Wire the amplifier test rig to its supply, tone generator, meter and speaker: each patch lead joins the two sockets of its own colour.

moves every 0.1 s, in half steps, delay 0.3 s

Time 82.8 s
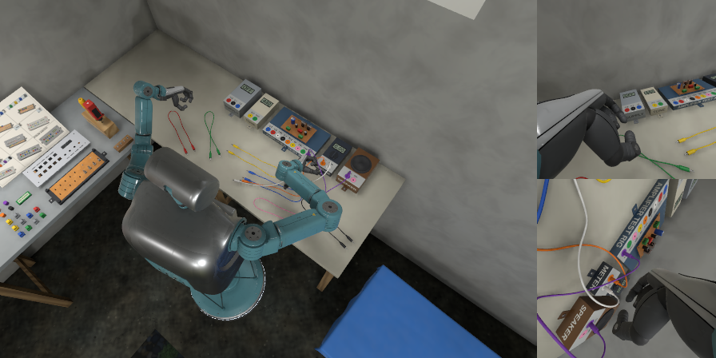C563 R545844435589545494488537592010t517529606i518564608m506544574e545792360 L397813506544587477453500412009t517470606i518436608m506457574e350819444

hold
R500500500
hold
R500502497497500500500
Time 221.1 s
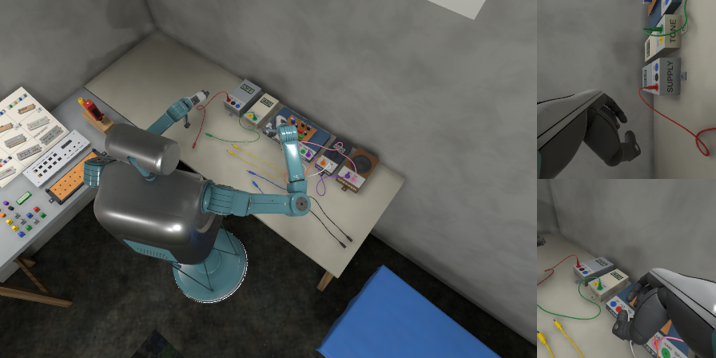C563 R489827478453587516532500595010t518529607i518565608m507544574e516810380 L399834536482567572414524455009t517470606i518435608m506457574e332827452

R416576491501526502500 L422466486461480465500
R416576491500524500500 L422468486461480465500
R416576491500522500500 L422468486461478465500
R417576493500522500500 L422468486461478465500
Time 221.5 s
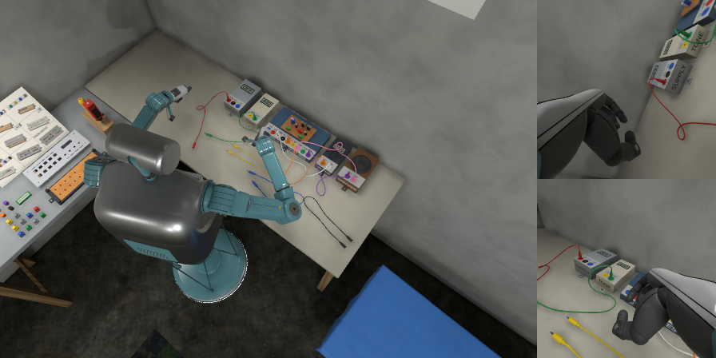C563 R471844476456587524547500588010t518529607i518565608m507544574e508823378 L382827532492587549429529436009t517470606i518435608m506457574e322827452

R421576495500518500500 L422468486463480466500
R431574500500514497500 L420470488463480466500
R446568508500510497500 L419468486463480466500
R462556512500506500500 L416468483463480466500
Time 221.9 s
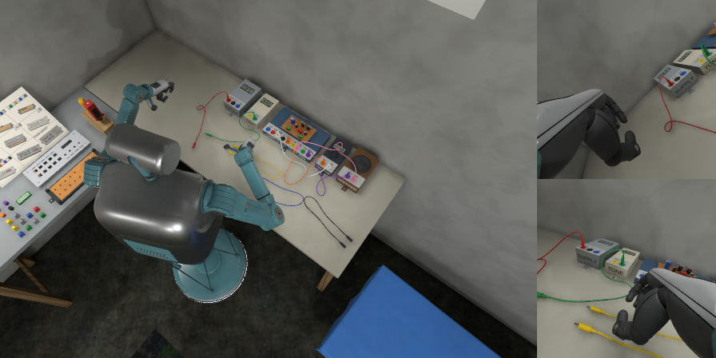C563 R452862475460586531562501579010t518529607i518565608m507544574e486840376 L364820528514597520449524417009t517470606i518435608m506457574e314824452

R480534507 L412470481465480469500
L409476481468482472500
L422496483475486477500
L440518486480490483500
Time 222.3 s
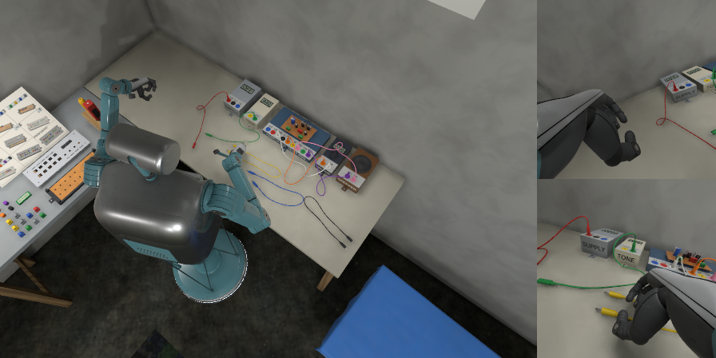C563 R443873477462587533566500575010t518529607i518565608m507544574e476845376 L347813523536593498467511406009t517470606i518435608m506457574e307821452

L467520492488494492500
hold
L500500500500500500500
hold
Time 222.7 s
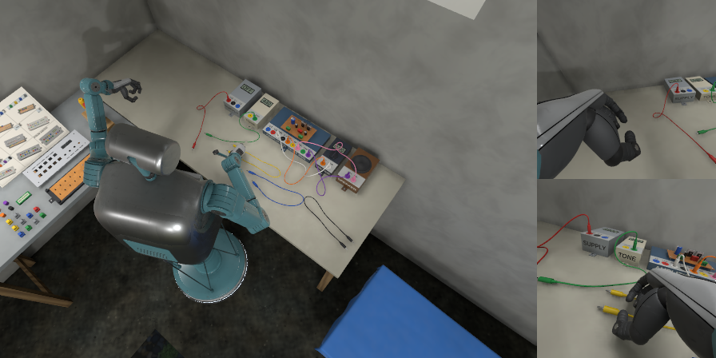C563 R443873477462587533566500575010t518529607i518565608m507544574e476845376 L335814520548587488475501403009t517470606i518435608m506457574e303820450

R498502501
R491512508
R482524516
R481530514
R485528510
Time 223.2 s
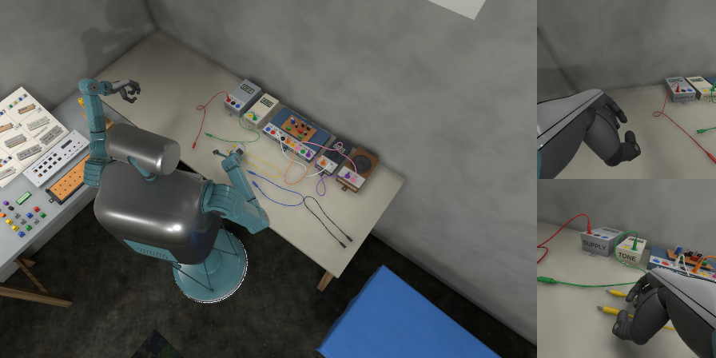C563 R443874477462587533566500575010t518529607i518565608m507544574e476845376 L335814520548587487475500403009t517470606i518435608m506457574e302820450

R494524505
R498518501
hold
hold
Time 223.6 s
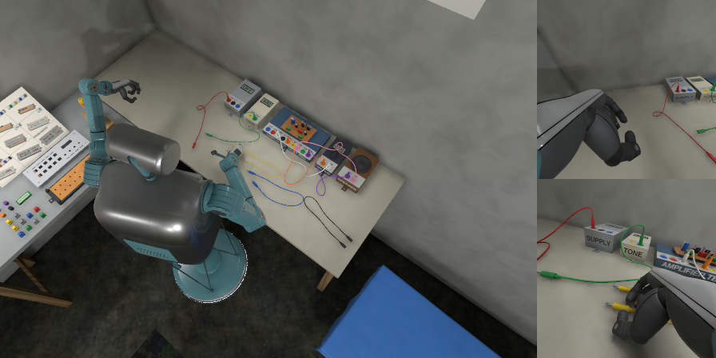C563 R439879480462587533566500575010t518529607i518565608m507544574e472846378 L335814520548587488475500403009t517470606i518435608m506457574e302820450

R502508499499502498500
Rt499500500e504498502
hold
hold
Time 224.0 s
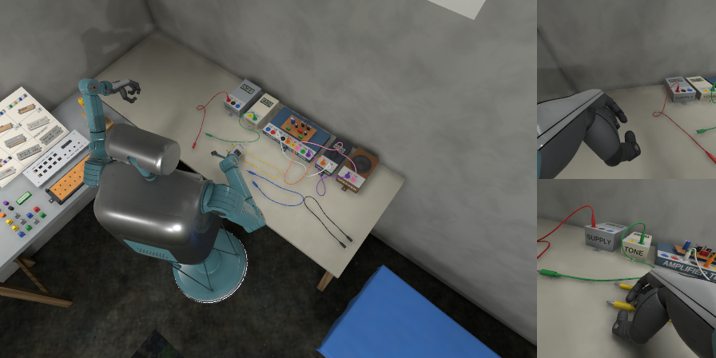C563 R439880480462586533566500575009t518530606i518564608m507544574e471846378 L335814520548587488475500403009t517470606i518435608m506457574e302820450

hold
Rt499503500i500498500
Rt500505500i501495500
hold
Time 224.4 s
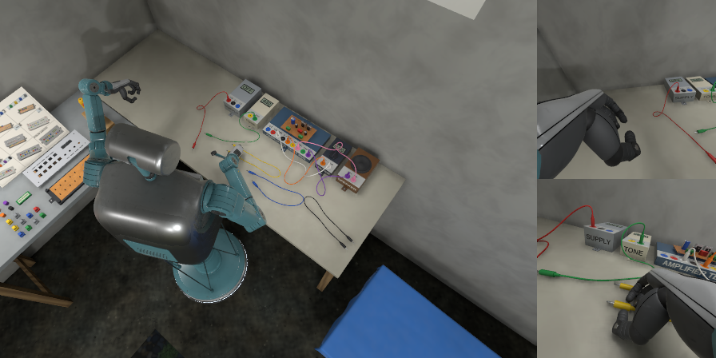C563 R439880480463587533566500575009t518530606i518564607m507544574e472845378 L335814520548587488475500403009t517470606i518435608m506457574e302820449

Ri500496501
Ri500496501
Ri500496501
Rt499498500i500499500
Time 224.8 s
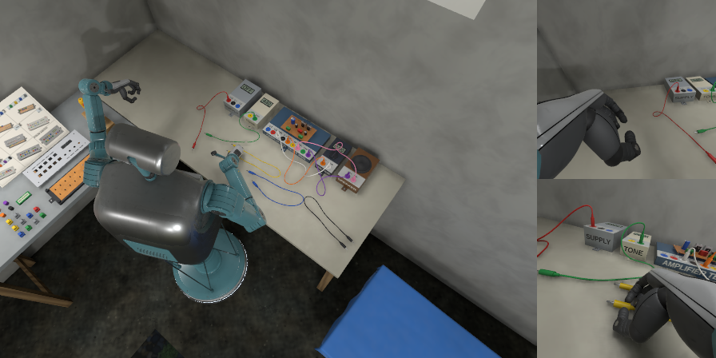C563 R439880480463587533566500575003t519534606i518560607m507544574e472845378 L335814520548587488475500403009t517470606i518435608m506457574e302820449

Rt499501499i500499499m500500499
R497506497t500502499i500498499m500500497
R499502498t500503499i500497499
R500498497m500500497
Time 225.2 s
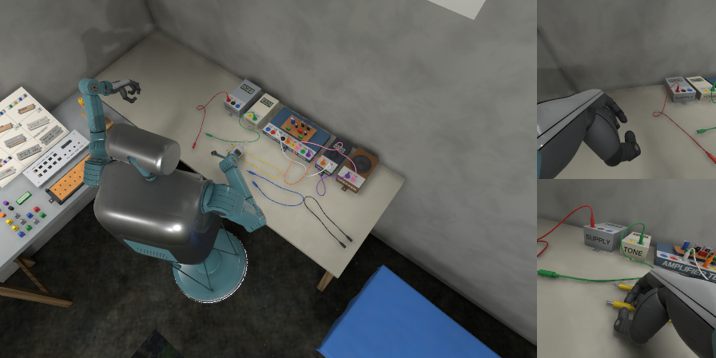C563 R440880480463587534566499575002t518534606i518558607m507544574e472845379 L335814520548587488475500403009t517470606i518435608m506457574e302820450

R500492497m500500497
R500486500m500500497
R500480500t500501500i500498500m500500497
R500474500
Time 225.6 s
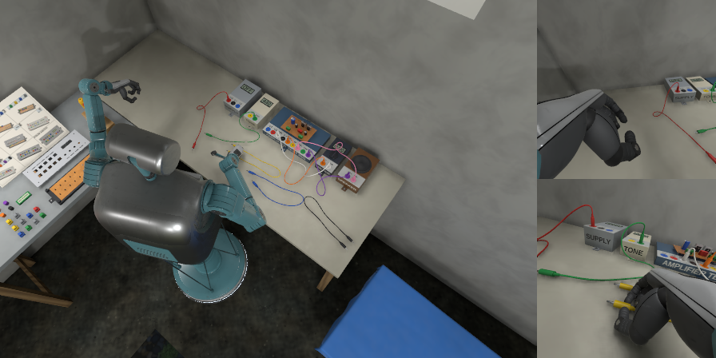C563 R439880479463587533566500575001t518534606i518557607m507544570e472846379 L335814520548587488475500403009t517470606i518435608m506457574e302820449

R500468500
R498466501t500503499m500500501
R500478500
R500492500
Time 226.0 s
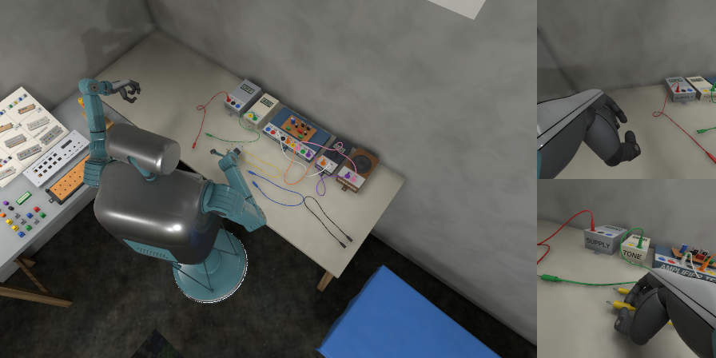C563 R439876479463587533566500575002t518534606i518557608m507544567e472845379 L335814520548587488475500403009t517470606i518435608m506457574e302820450

hold
hold
R502472509499496490500t500504498i501495498
R507446520499490480500t501507497i502493496m500500499
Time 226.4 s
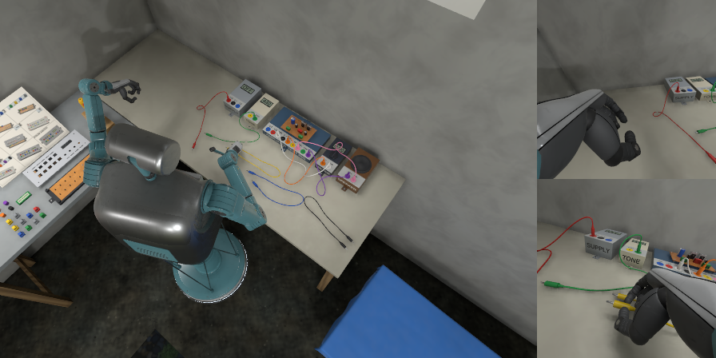C563 R439872479463587533566500575001t518534606i518557608m507544568e473845380 L335814520548587488475500403009t517470606i518435608m506457574e302820449

R516436539495486467500m500500497
R523444554493482456500t501508496
R526450563493478450500m500500497e518462596
R526458563492478448500m500501498e517458589
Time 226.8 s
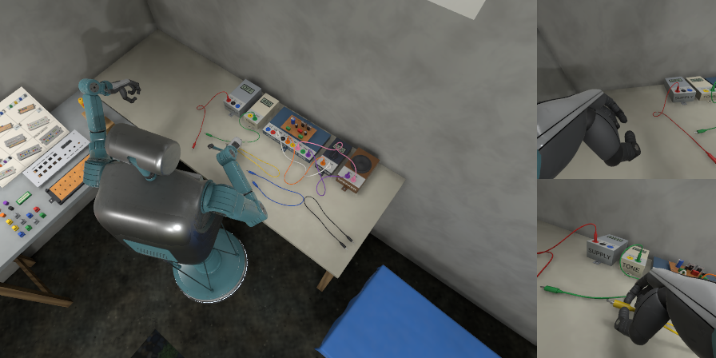C563 R441863484473592530561492579000t518535606i520556608m507544566e474843388 L335814520548587488475500403009t517470606i518435608m506457574e302820449

R526464560491478447500i500493497e510456579
R523468560492478446500e504456568
R522468558494478447500e503456561
R522470555494478447500
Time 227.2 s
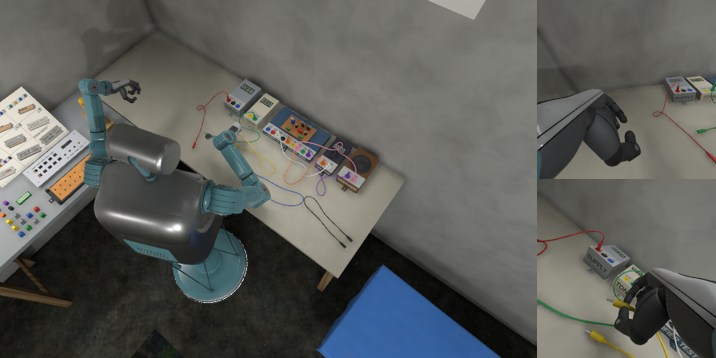C563 R447855495501597523545479587000t519535606i520556608m507544564e476837403 L335814520548587488475500403009t517470606i518435608m506457574e302820450

R520470554494476447500
R522472553492476446500t500508496i501493496m500500499
R525472556492478446500i501494496
R526472557494478447500i501493496
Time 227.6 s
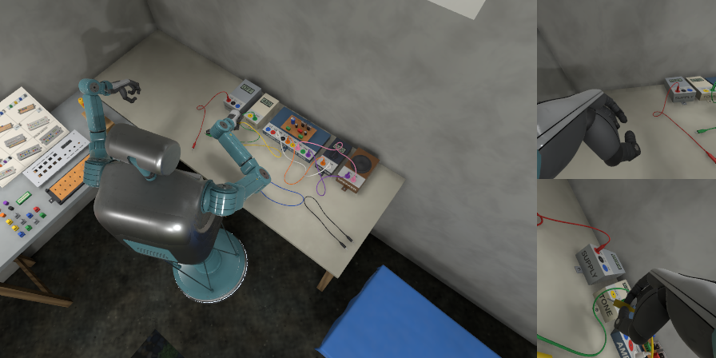C563 R453849507535592520520471594000t519535606i519556608m507545563e477828416 L335814520548587488475500403009t517470606i518435608m506457574e302820450

R526470560495478449500
R528472563493478450500t501510495i502491495
R531488566493478453500t501511494i502490494
R531510563494480457500t501513493i502489493
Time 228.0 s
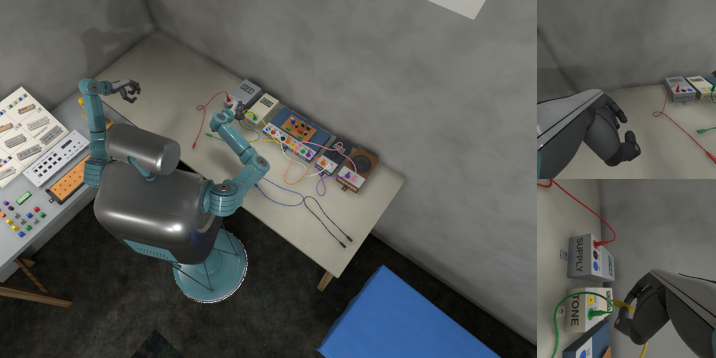C563 R460842519564573524493474596000t518535606i519556608m507545562e476819425 L335814520548587488475500403009t517470606i518435608m506457574e302820450

R521546540498488473500t501514492i503487492
R508572515t501516491i502486491e476510503
R500578500500498500500 L500500500
R499558498t501514492i502487492
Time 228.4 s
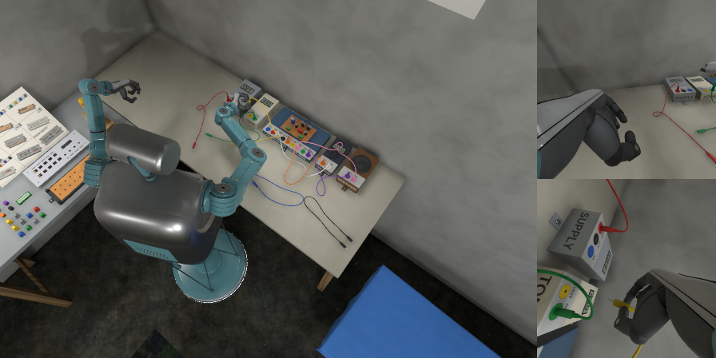C563 R467840532581550531473484595000t519535606i521556608m507545562e473812432 L335814520548587488475500403009t517470606i518435608m506457574e302820450

R499534498t501513493i502487493
R502516499500500500500t500511494i501489494
Rt501513493i501488493
Rt502514492i503486491
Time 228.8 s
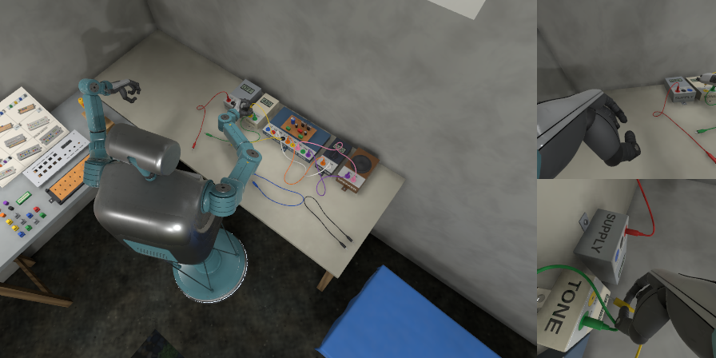C563 R467853533581548532471485595000t518536606i520556608m507545562e468815432 L335814520548587488475500403009t517470606i518435608m506457574e302820450

Rt502516491i503485490
hold
hold
hold
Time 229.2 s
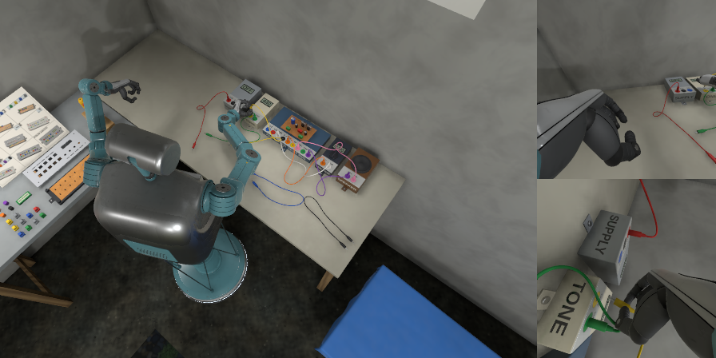C563 R467854533581548532471485595000t518536606i519556608m507545562e467815432 L335814520548587488475500403009t517470606i518435608m506457574e302820450

hold
hold
hold
hold
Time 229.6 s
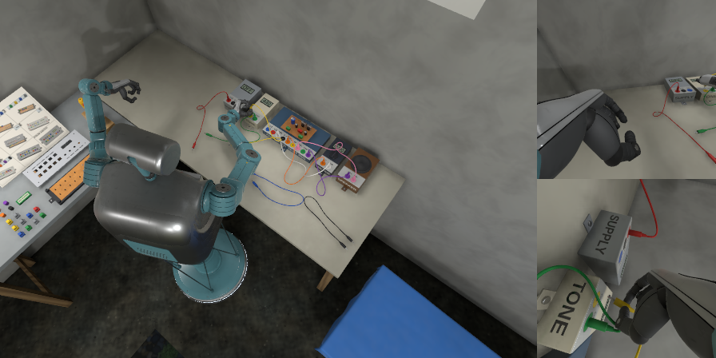C563 R467854533581548532471485595000t518536606i519556608m507545562e467815432 L335814520548587488475500403009t517470606i518435608m506457574e302820450

hold
hold
hold
hold
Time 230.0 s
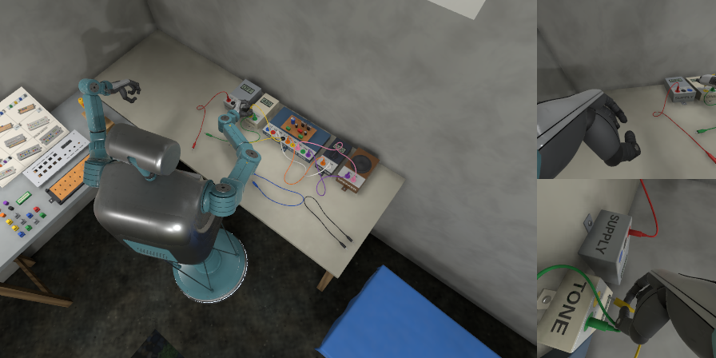C563 R467854533581548532471485595000t518536606i519556608m507545562e467815432 L335814520548587488475500403009t517470606i518435608m506457574e302820450

hold
hold
hold
hold
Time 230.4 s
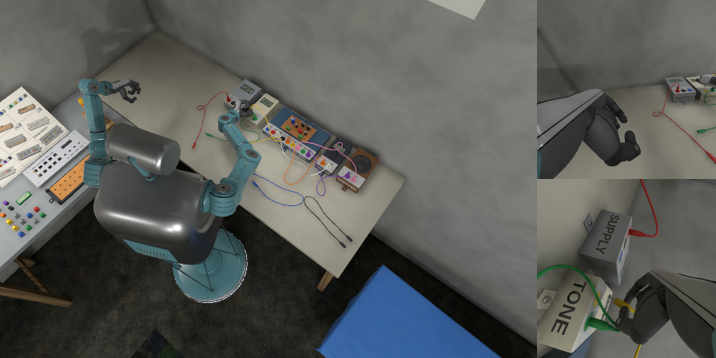C563 R467854533581548532471485595000t518536606i519556608m507545562e468815432 L335814520548587488475500403009t517470606i518435608m506457574e302820450

hold
R506506500501500502500
R511510501
R516512500500500503500
R514512498
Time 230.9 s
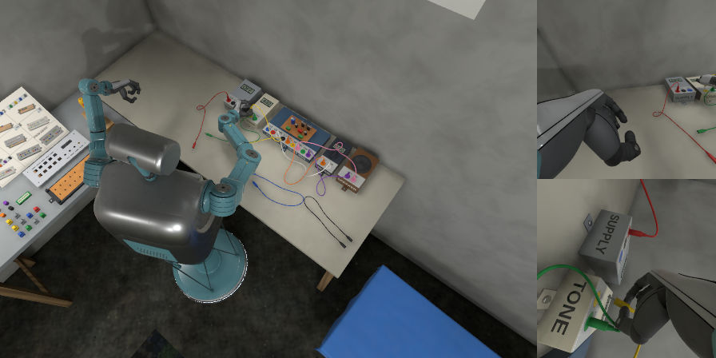C563 R467854533581548532471485595000t518536606i519556608m507545562e468815432 L335814520548587488475500403009t517470606i518435608m506457574e302820450

R508510493
R501508489501500502500
R499506490
R498506494
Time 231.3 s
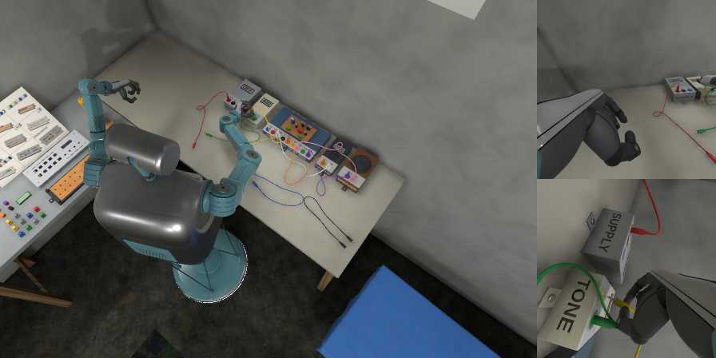C563 R468856532581550532472485595000t518536606i519556608m507545562e468816431 L334814520548587488475500403009t517470606i518435608m506457574e302820450

hold
R499502498
hold
Rt502514492i502486491
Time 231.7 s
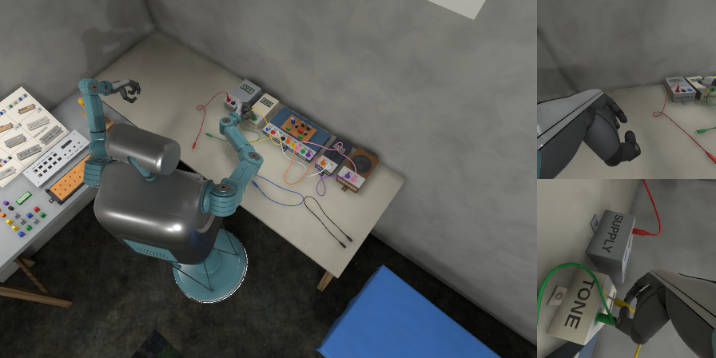C563 R468857530581550532472484595000t518536606i519556608m507545562e470817430 L335814520548587488475500403009t517470606i518435608m506457574e302820450

Rt501510495i501490494
Rt501507497i501492496
Rt501507496
hold
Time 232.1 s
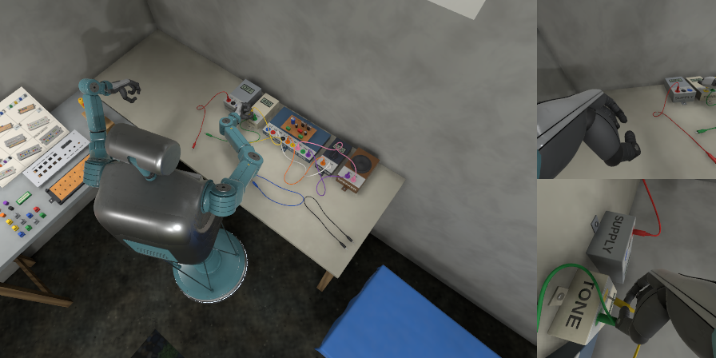C563 R468857530581550532472484595000t518536606i519556608m507545562e470817430 L335814520548587488475500403009t517470606i518435608m506457574e302820450

hold
R497500497
R495502494
R496504495
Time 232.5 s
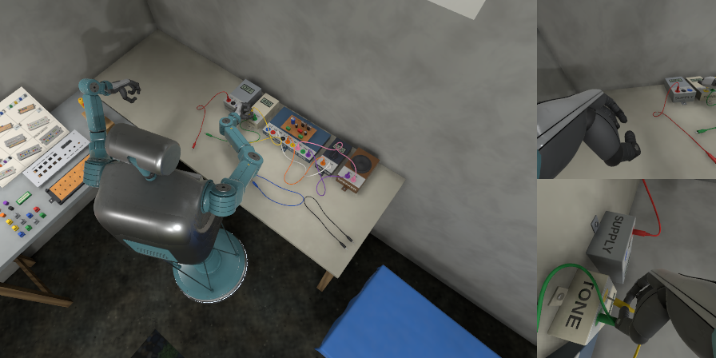C563 R468857530581550532472484595000t518536606i519556609m507545562e470817430 L335814520548587488475500403009t517470606i518435608m506457574e302820450

R499504498
R500510500
R500514500
R500510500
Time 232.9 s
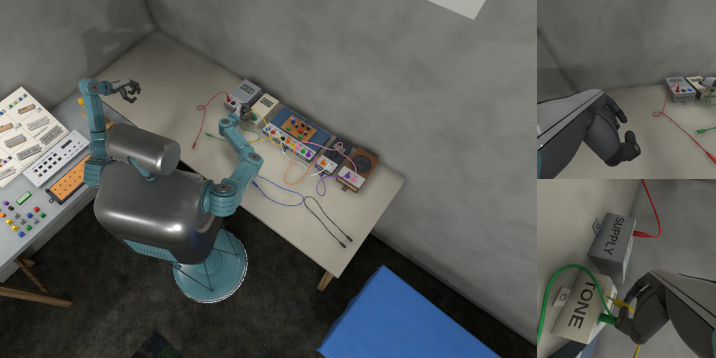C563 R467858529581550532472484595000t518536606i519556609m507545562e470818429 L335814520548587488475500403009t517470606i518435608m506457574e302820450

Rt500508496i501491495
Rt501510495i501490494
Rt501512494i502488493
Rt502513493i503487492
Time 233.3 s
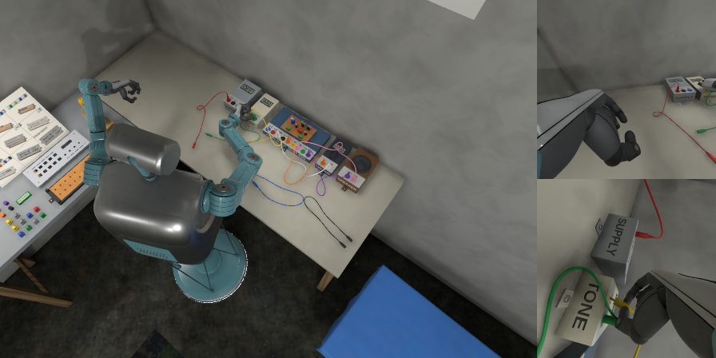C563 R467859529581550532472484595000t518536606i519556608m507545562e469818429 L335814520548587488475500403009t517470606i518435608m506457574e302820450

Rt502515492i503486491
Rt502516491i503484490
hold
Ri503484490
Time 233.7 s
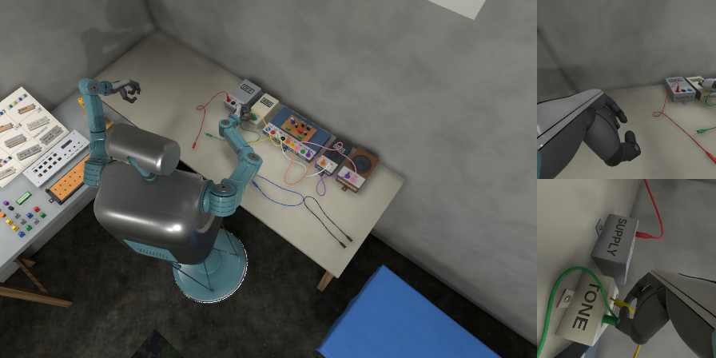C563 R467859529580550532472484595000t517536606i518556608m507545562e469818429 L335814520548587488475500403009t517470606i518435608m506457574e302820450

R497504500t503522484i504478483m500500501
R494506500t504527480i505474479
R490506501i506474478
R486506502
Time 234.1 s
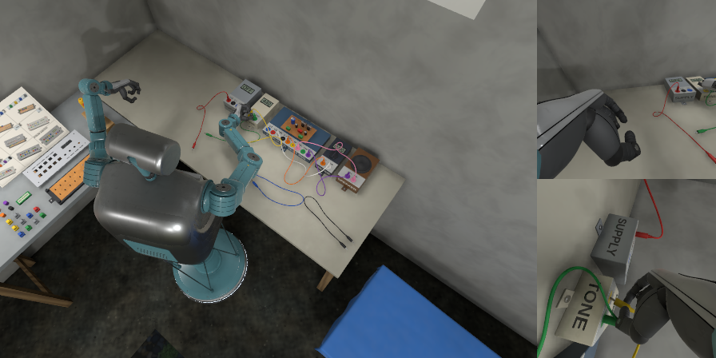C563 R467859529581550532472484595000t517536606i519556609m507545563e469818429 L335814520548587488475500403009t517470606i518435608m506457574e302820450

R487510501t505528479m500500499
R492516499
R495518497
R495522494t507528478i507473477
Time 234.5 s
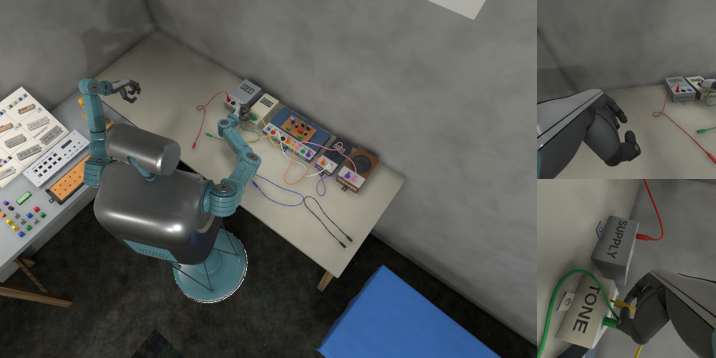C563 R466859529581550532472484595000t516537607i519556609m507545563e467818430 L335814520548587488475500403009t517470606i518435608m506457574e302820450

R498528494
R499530496
R499528493
hold
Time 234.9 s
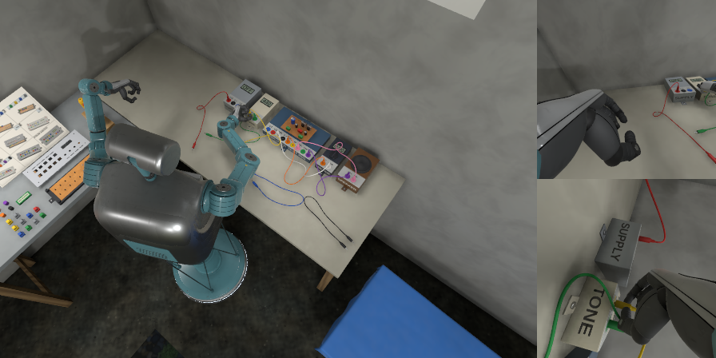C563 R465861529581549532472484595000t514537607i518557609m507545562e466819429 L335814520548587488475500403009t517470606i518435608m506457574e302820450

R500526494
hold
hold
R500516494
R500508494
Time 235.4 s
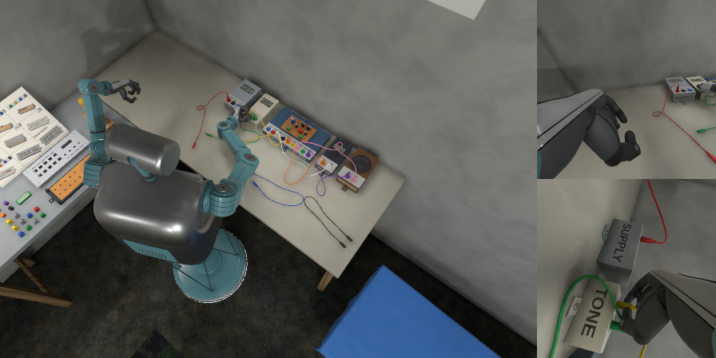C563 R465862529581549533472483594000t513538606i518557609m507545562e465819429 L335814520548587488475500403009t517470606i518435608m506457574e302820449

R500500494
R500494494
R499496496
R499500496
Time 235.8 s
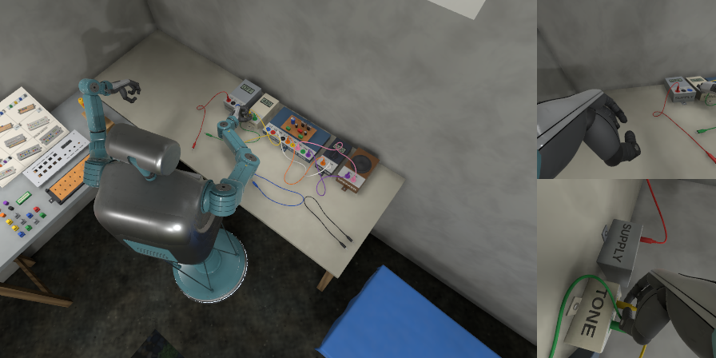C563 R465862529580550532472484595000t513538606i518557609m507545562e466819429 L335814520548587487475500403009t517470606i518435608m506457574e302820450

hold
hold
hold
Rt506520486i505478483m500500503
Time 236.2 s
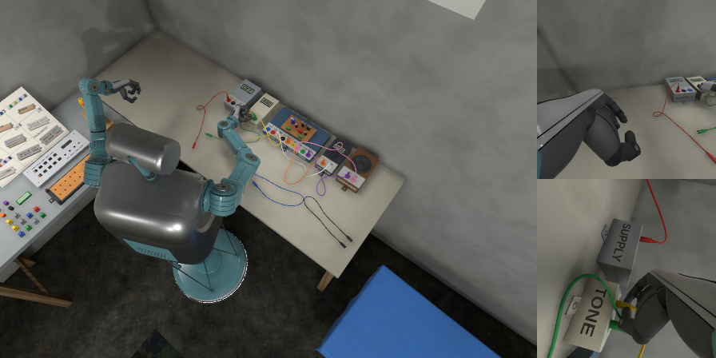C563 R465862529581550532472484595000t514538607i518557609m507545562e466819429 L335814520548587488475500403009t517470606i518435608m506457574e302820450

Rt505506495i502493494m500499506
Rt504493499i500505498m500497509
Rt503491500i499507498m499499509
Rt502490502i499506499
Rt501493502i499504500
Ri500501500
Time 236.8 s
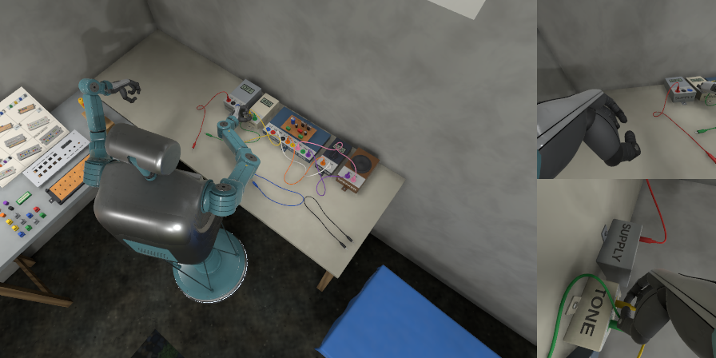C563 R465862529581550532472484595000t517537605i519559608m507543569e466819429 L335814520548587488475500403009t517470606i518435608m506457574e302820450

Rt500498500i500499500
R497494500
R493488498t500500499
R481484493t500502500
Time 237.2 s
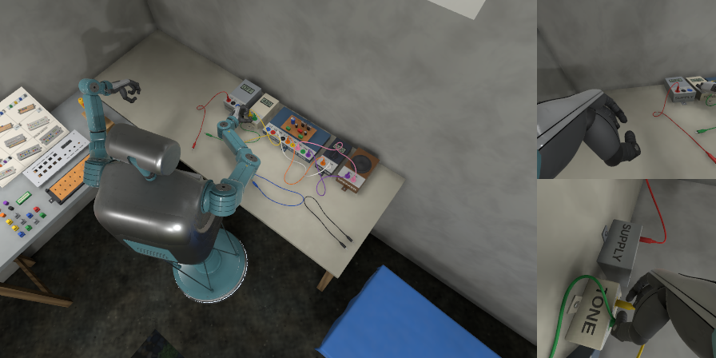C563 R465862529580550532472484595012t518527607i518565608m506543574e467819429 L335814520548587488475500403009t517470606i518435608m506457574e302820450

R468486488t499503500
R460488485e493500501
R460492485e491500502
R475494490
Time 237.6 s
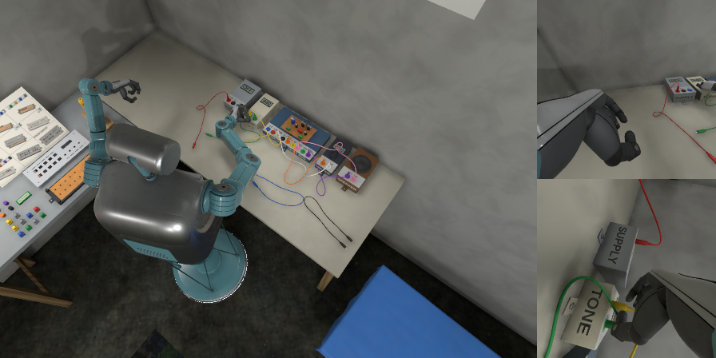C563 R462859528580550532472484595011t518528607i518564608m506543574e467819429 L335814520548587488475500403009t517470606i518435608m506457574e302820450

R490500495
hold
hold
R500468500
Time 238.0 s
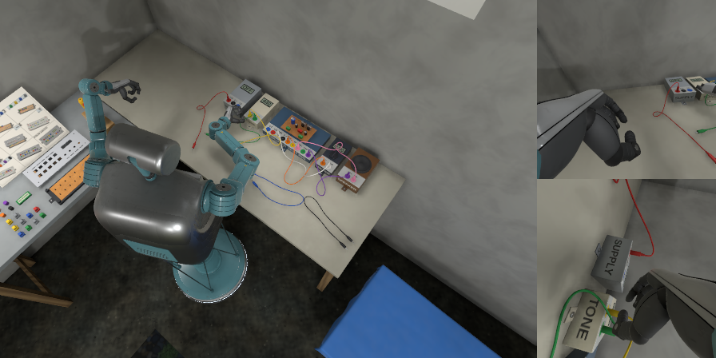C563 R456858525580550532472484595009t517530607i518564608m506543574e465820429 L335814520548587487475500403009t517470606i518435608m506457574e302820450

R500436500
R500416500
R500420500
R500448500
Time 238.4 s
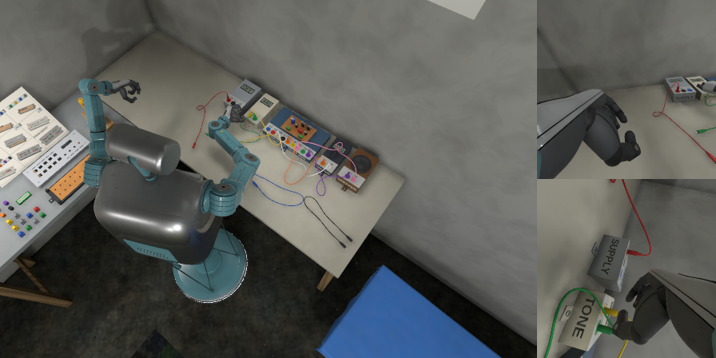C563 R456851525580550532472484595009t517530607i518564608m506543574e468818429 L335814520548587488475500403009t517470606i518435608m506457574e302820450

R500482500
hold
hold
hold
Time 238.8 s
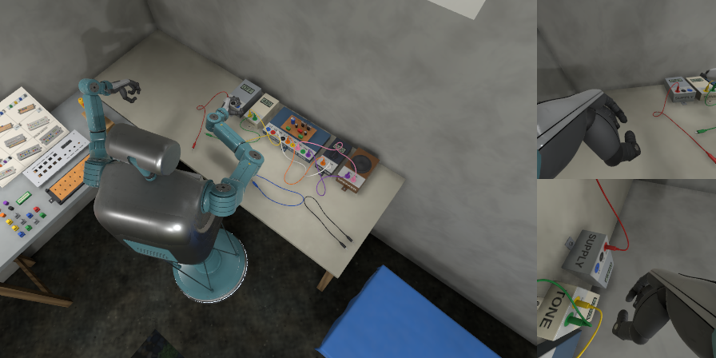C563 R456841525580550532472484595009t517530607i518564608m506543574e470816430 L335814520548587488475500403009t517470606i518435608m506457574e302820450

B500496494
B500489485
R503500500 B499480474
B499473464
B499466454
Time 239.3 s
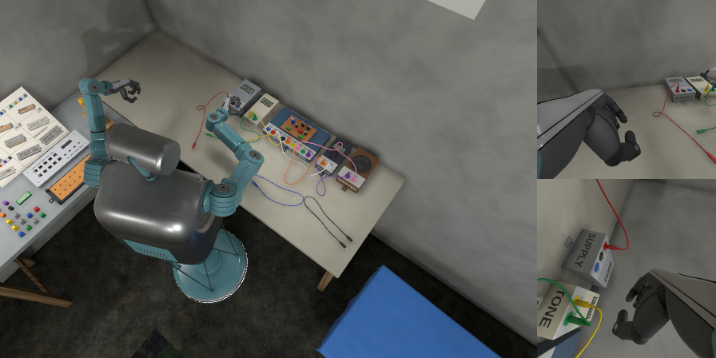C563 R457840524581550532473484595009t517530607i518564608m506543574e471815430 L336814520548587487474500403009t517470606i518435608m506457574e303820450

B498460445
B497454438
B497450432
B496447427
